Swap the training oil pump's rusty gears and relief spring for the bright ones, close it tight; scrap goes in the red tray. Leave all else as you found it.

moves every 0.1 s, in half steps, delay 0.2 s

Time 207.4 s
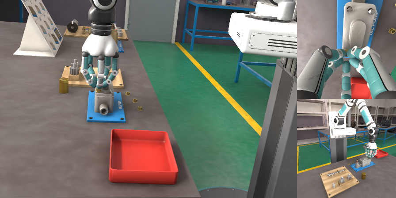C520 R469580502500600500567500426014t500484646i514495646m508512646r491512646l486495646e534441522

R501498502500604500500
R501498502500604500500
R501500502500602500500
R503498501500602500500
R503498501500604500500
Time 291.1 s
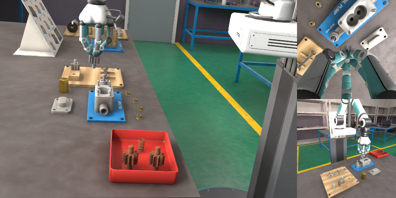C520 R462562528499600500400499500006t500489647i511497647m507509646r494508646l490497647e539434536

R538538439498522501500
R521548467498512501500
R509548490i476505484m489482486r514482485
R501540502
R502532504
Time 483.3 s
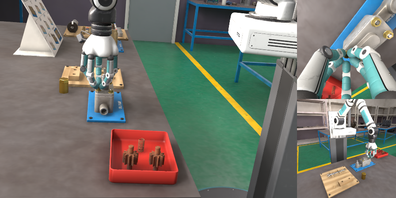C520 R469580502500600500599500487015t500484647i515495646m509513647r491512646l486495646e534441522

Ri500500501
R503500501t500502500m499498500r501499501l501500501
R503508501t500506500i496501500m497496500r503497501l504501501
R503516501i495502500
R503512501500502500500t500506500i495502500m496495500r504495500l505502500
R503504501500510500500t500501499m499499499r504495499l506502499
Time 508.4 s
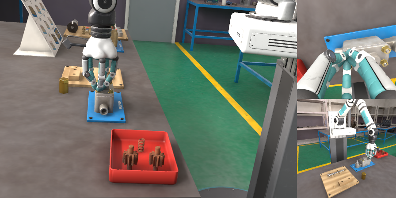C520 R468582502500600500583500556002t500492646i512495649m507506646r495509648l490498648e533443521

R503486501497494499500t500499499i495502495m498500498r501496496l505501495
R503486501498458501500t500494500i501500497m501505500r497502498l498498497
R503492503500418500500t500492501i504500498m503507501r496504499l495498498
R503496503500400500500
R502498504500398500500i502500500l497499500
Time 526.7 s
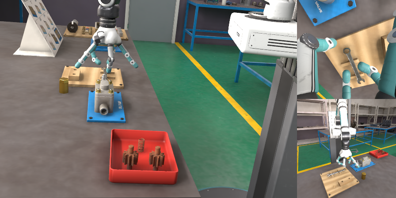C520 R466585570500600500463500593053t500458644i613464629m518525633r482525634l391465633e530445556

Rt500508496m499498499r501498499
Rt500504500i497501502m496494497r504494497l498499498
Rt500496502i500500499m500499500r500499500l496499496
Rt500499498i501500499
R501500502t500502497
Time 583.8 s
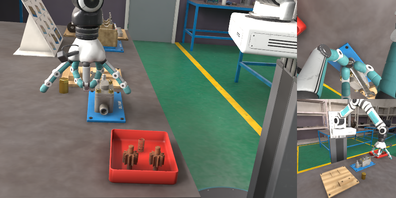C520 R460579482502600505492496600018t500493631i612464630m513519633r486516633l388464630e532449511

R433498521501554502500
R440498527500550500500
R448496530498546501500
R456498531501542502500
R468508528501534502500
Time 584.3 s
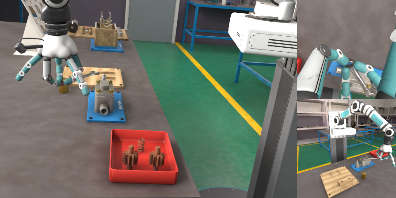C520 R441579487505600503543495590018t500493631i612464630m513519633r486516633l388464630e522463514

R479522522501524502500
R488528513500512500500
R496530506500504500500
R502520504
hold
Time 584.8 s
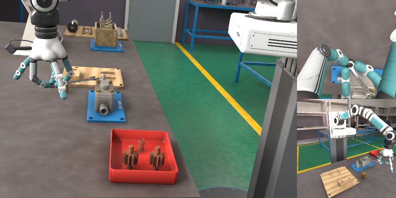C520 R434583493505600502563495578018t500493631i612464630m513519633r486516633l388464630e518472517

hold
R503498501
hold
R505498502
R509496505500498500500
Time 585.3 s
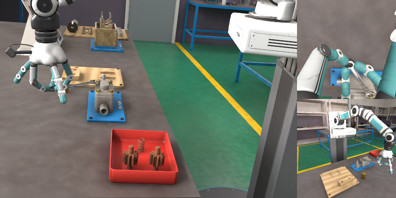C520 R434586493505600502563495578018t500493631i612464630m513519633r486516633l388464630e517474517

R508496510500496500500
R509496511
R508498510
R504496505
hold
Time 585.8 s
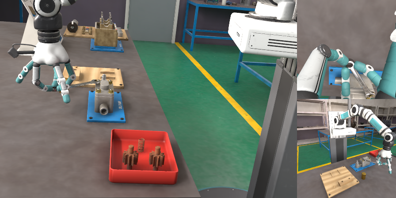C520 R436586494504600502562495579018t500493631i612464630m513519633r486516633l388464630e518472517

hold
R505498507
R508498510
R509496511
R507496512
hold
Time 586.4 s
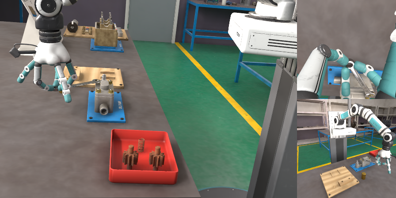C520 R436586496505600502562495579018t500493631i612464630m513519633r486516633l388464630e518471518

hold
hold
hold
R496496512502510499500
R488496522502520499500
R484498528500522500500
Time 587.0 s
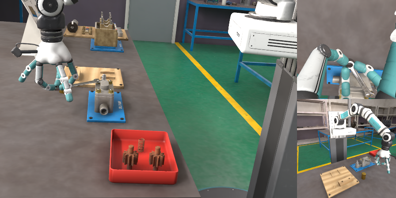C520 R437586497504600502561495579018t500493631i612464630m513519633r486515633l388464630e518470519

R484500530500522500500
R486498529500524500500
R490498528500522500500
R495498519500514500500
hold
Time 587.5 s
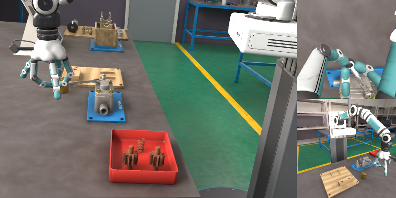C520 R432586503505600502576495565018t500493631i612464630m513519633r486515633l388464630e516473522

hold
hold
R496498521502514499500
R487498538502526499500
R487498547499532498500
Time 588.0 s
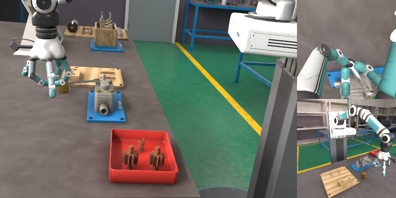C520 R431586505504600501580496560018t500493631i612464630m513519633r486515633l388464630e516474523

R490498543499532498500
R497498529500520500500
hold
hold
hold
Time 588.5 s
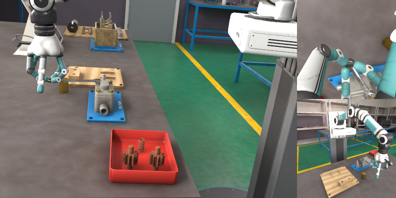C520 R427586514505600500592496540018t500493631i612464630m513519633r486515633l388464630e514477528

R506498500
R507498495502502499500
R504498494
R500498496
R491498493
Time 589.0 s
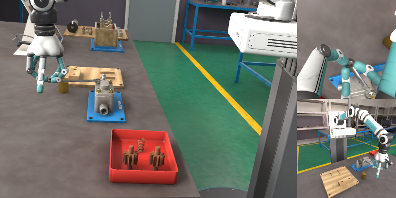C520 R427586513505600501592495539018t500493631i612464630m514519633r487516633l388464630e514476527

R483498490
R480498489
R483498490
R493496494
hold
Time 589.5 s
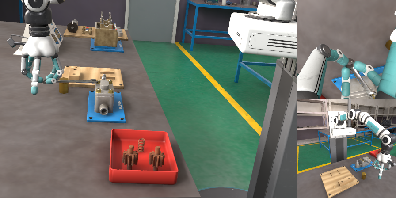C520 R423586510505600501592495539018t500493631i612464630m514519633r486516633l388464630e513482526

R503496501
hold
hold
R504474500
R505452496497496499500
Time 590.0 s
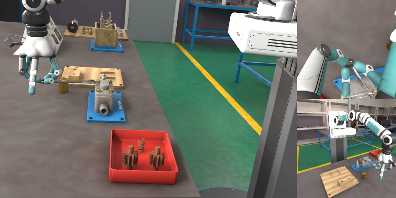C520 R423586510505600501592495539018t500493631i612464630m514519633r486516633l388464630e513485526

R509456481497484499500
R515478468500472500500
R522490459502464499500
R527496456500460500500
R535496453500458500500
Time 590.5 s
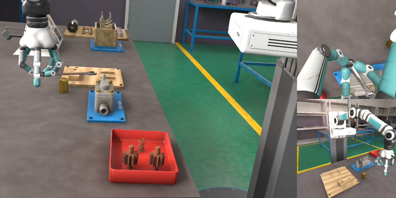C520 R425579504505600501585495552018t500493631i612464630m513519633r486516633l388464630e514479524

R541496453500454500500
R547496452499450498500
R555498456499448498500
R566498460500444500500
R572496464500442500500
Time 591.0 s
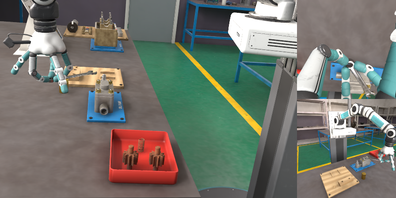C520 R435579491504600503555495584018t500493631i612464630m513519633r486516633l388464630e519470517

R579496472499440498500
R584498478499436498500
R591498491500434500500
R596496502500432500500
R597496514500430500500
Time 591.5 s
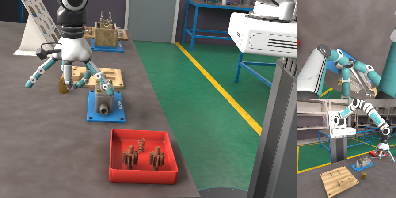C520 R456579482502600505500495600018t500493631i612464630m513519633r486516633l388464630e528455511

R595496526501430497500
R594498539501428497500
R589498554500426500500
R582498568500424500500
R575496577501424497500
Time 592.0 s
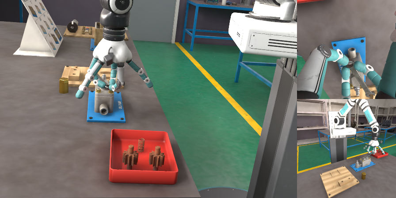C520 R481579489498600505437495578018t500493631i612464630m513519633r486516633l388464630e540439513

R562498589501424497500
R550498596500424500500
R535498596500428500500
R523498592502432499500
R509498589502436499500
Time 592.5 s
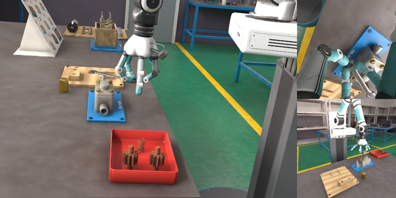C520 R498579512496600502402495517018t500493631i612464630m513519633r486516633l388464630e548428524

R499498587500438500500
R491498588501436502500
R479498586501436502500
R470498584502436499500
R457498580502434499500
